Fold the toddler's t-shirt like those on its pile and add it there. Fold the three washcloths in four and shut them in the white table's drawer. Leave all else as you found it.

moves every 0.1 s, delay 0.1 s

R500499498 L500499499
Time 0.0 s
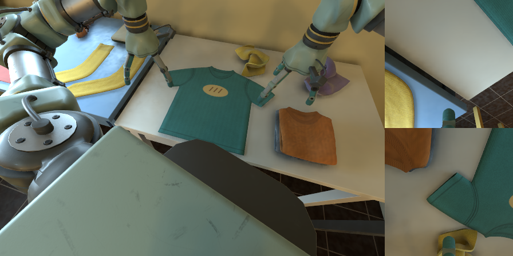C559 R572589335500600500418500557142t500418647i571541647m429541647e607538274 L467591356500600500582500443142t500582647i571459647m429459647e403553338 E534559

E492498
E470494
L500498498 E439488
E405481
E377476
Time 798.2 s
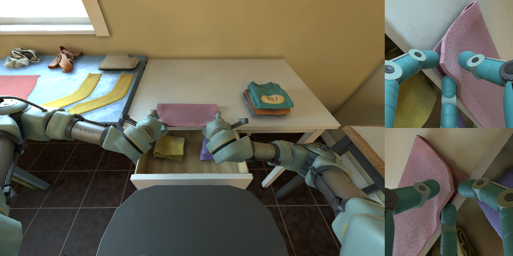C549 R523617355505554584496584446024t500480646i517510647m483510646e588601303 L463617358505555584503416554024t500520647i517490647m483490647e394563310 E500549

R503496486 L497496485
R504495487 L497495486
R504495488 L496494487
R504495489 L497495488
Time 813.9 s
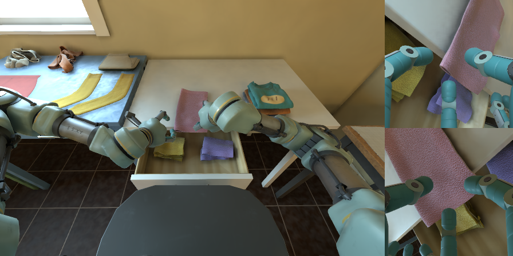C549 R512608352484574565515567428039t500473646i523513647m476514647e584591311 L475611347525557578517418554040t500528647i524486647m476486647e393557310 E500549

R507521481516496503500 L519512497
R505520487514496502500 L515512498
R502519491511497501500 L510513498e511508506
R500518496 L505515499e508509503
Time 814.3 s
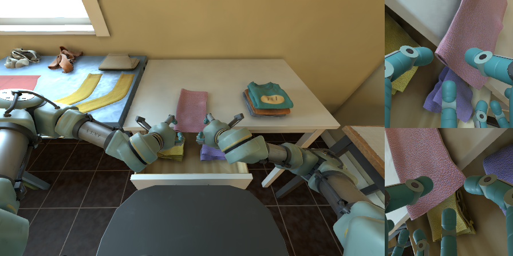C549 R514615346478561576516579441039t500473646i523513647m476514647e591604300 L481616346525557578517418554040t500528647i524486647m476486647e401562314 E500549

R499518499503499500500 L503516500e505510501
R499516501 L502517500
R499514501 L502514500500500500500
R499511500 L501511499
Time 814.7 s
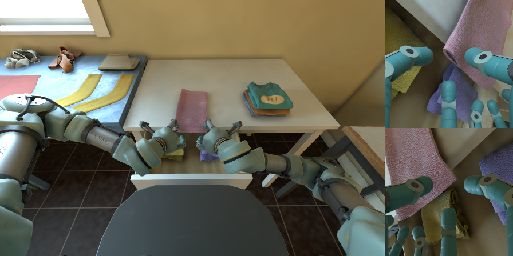C549 R513622346477558578517582445039t500473646i523513647m476514647e593608295 L483622347525557578517418554040t500528647i524486647m476486647e403566315 E500549

R500508499 L501507499
L500504499
R500501499
hold
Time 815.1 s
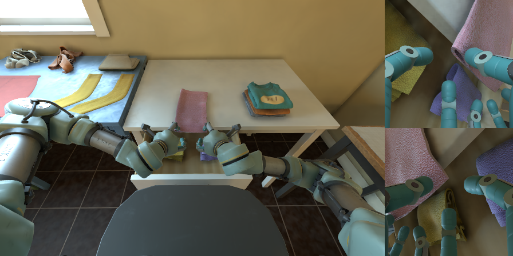C549 R514624347476558578517582445039t500473646i523513647m476514647e595609295 L483624348524557579517418555040t500528647i524486647m476486647e405568315 E500549

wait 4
R499498499
R498498500
hold
hold
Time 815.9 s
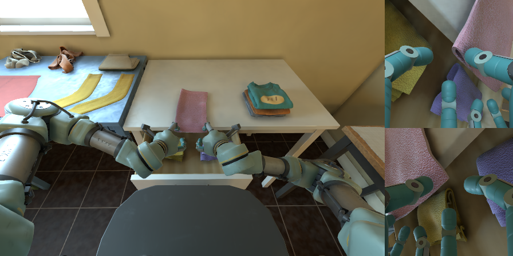C549 R514624348476558578517582445039t500473646i523513647m476514647e595609296 L483624348524557579517418555040t500528647i524486647m476486647e405568315 E500549

hold
R500499499t500498500i502501500m498501500 Lt500502500i502499500m499499500
hold
R500500499 L501499500
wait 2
R500500500
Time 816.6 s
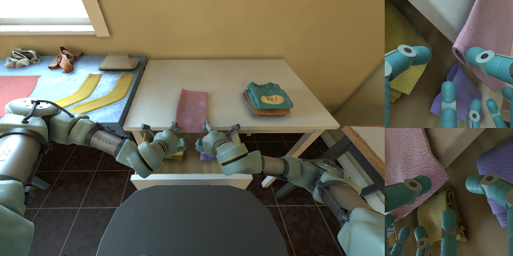C549 R514625348476558578517582445043t500471646i525514647m475515647e595609296 L484625348524557579517418555043t500529647i526485647m475485647e405568315 E500549

L500498499
R499501500 L501498500
R499501501 L501498501
R498501503 L501498503
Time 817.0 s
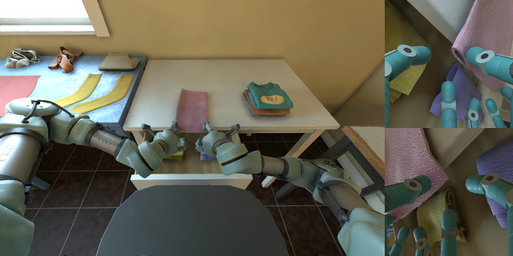C549 R514625348476558578517582445043t500471646i525514647m475515647e595609296 L484624348524557579517418555043t500529647i526485647m475485647e405568315 E500549

R498499505 L502498505
R498498507 L502498507
R498498509 L503499509
R498499510 L502499510
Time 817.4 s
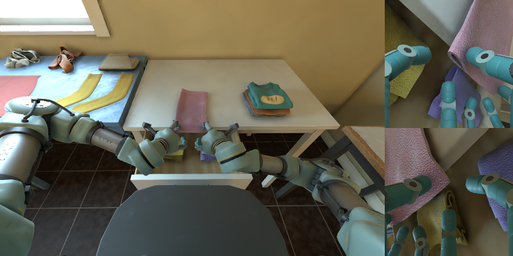C549 R513625350476558578517582445043t500471646i525514647m475515647e594608296 L484624350524557579517418555043t500529647i526485647m475485647e405568316 E500549

R498499510 L502498510
R498498509 L502498509
R498497508 L502498508
R499496506 L502499506
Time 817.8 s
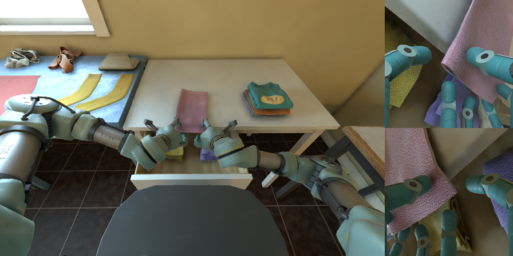C549 R512625353476558578517582445043t500471646i525514647m475515647e594607298 L485624354524557579517418555043t500529647i526485647m475485647e406566316 E500549

R499496505 L501499505
R499497504 L501499504
R499497503 L501499503
hold
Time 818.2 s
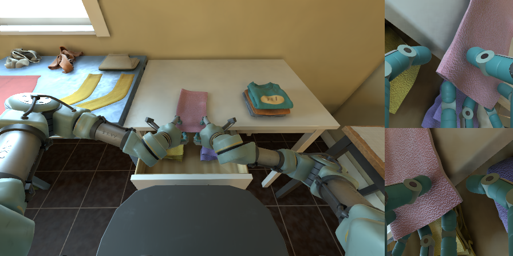C549 R512625356476558578517582445043t500471646i525514647m475515647e593606299 L485624356524557578517418555043t500529647i526485647m475485647e406566316 E500549

R500498500
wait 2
Li500500499
Ri499500500m501499500 Lt500499499i498501499m501501499
R500498499t500504499i494496498m506496498 L501498499t500494498i492505497m507504497
R499497499t500509497i487493495m512493495 L501497499t500489497i486508495m513508495
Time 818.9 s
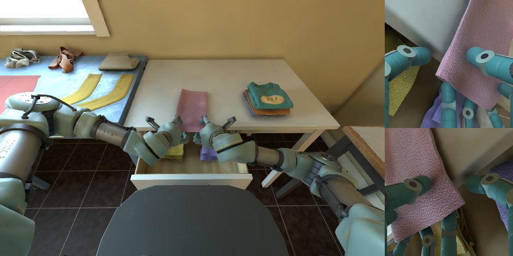C549 R512625356476558578517582445043t500471646i525514647m475515647e593606299 L486624357524557579517418555042t500529646i525485646m475486647e407566316 E500549

R499496499t500513495i483490492m517490492 L501496499t500487496i484510493m516509493
R499495500t500511496i486492494m514492494 L501495499t500490497i488507495m513507495
R499495500t500508498 L501495500t500493498i492505497m509505497
R499495500t500505499i495497499m505497499 L501495500t500494499i495503499
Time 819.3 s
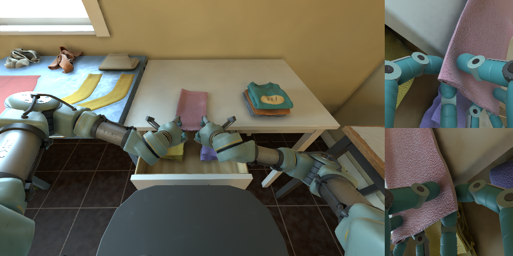C549 R511624356476558578517582445012t500482642i510506641m490506640e593606300 L486624357524557579517418555011t500517643i510494640m490494641e407565317 E500549

R499496500t500505499i496498499 L501496500t500494498i495503499m505503499
R499496500t500506499i495497499m504497500 L501496500t500493498m505503498
R499495500i495497498m504497498 L501496500t500493497i495503498m506504497
R499495500t500507498i495496498m505497498 L501495500
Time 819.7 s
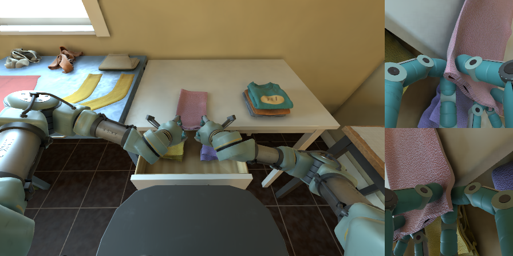C549 R511623357476558578517582445006t500485643i507505641m493504641e592605300 L486623357524557579517418555006t500515643i506495641m493495641e407564317 E500549

R499495500t500508497i494496497m505496497 L501495500t500493497i495504498
R500496500i493495497m505496497 L500495500
R500496500t500508497m505496497 L500496500t500492497m505505497
R500495500 L500496500m506505497
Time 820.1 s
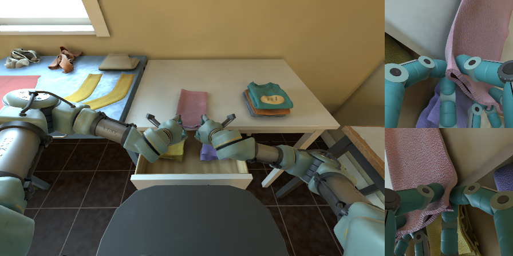C549 R511622357476558578517582445004t500486644i507505642m494505641e592605301 L486621357524557579517418555004t500514644i505495641m494495641e407563317 E500549

R500495500i493495496m506495497 L500496500
R500495501t500509496 L500495500t500492497i495505497
R500497500 L500496500t500491497
Ri492494495 Lt500491496m507505496
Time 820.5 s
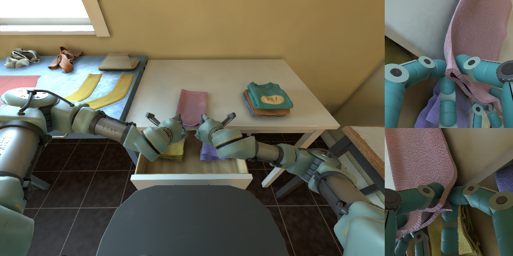C549 R511621358476558578517582445004t500486644i506505642m495505641e592604301 L486620358524557579517418555004t500514644i505495641m494495642e407563317 E500549

Rm506495496 Lt500491496i494505496m507506496
Lt500490496i494506496m508506496
L500499499
Li493506496
Lt500490495m508507494
Lt500489495i492507495m509507494
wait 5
R500496500 L500496499
R500493500 L500493500
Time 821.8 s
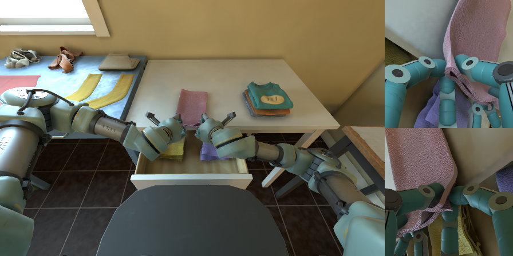C549 R511620358476558578517582445003t500486644i506505642m495505642e592604301 L486620358524557579517418555003t500513646i505495643m494494643e407562317 E500549

R500488501 L500488501
R500484502e498496505 L500485502
R500480503 L500481503
R500478503 L500479503
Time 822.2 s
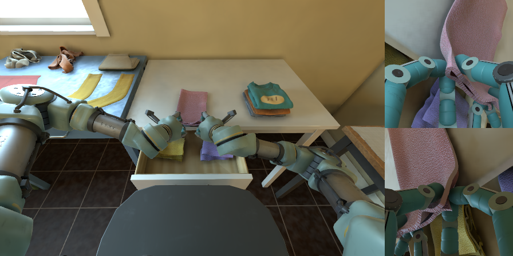C549 R510618357477558578517582445003t500486644i506505642m495505642e590603300 L486618357525557578517418554003t500513646i505495643m494494643e406560317 E500549

R500477503 L500477503
R500476503 L500477503
R500475503 L500476503
R500476502 L500477502
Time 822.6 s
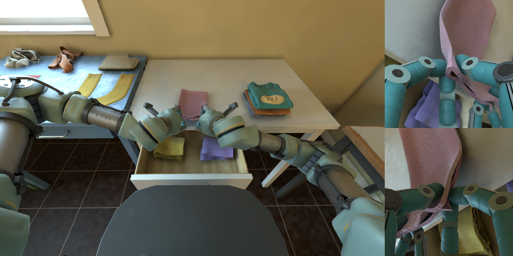C549 R510610358477558578516582445003t500486644i506505642m495505642e589599303 L486610359525557578517418554003t500513646i505495643m494494643e405555317 E500549

R500475501 L500476501499500500500
R500475500499500500500 L500475500
R500474498498500500500 L500474498498500500500
R500473496497500500500 L501474496497500500500e499472497
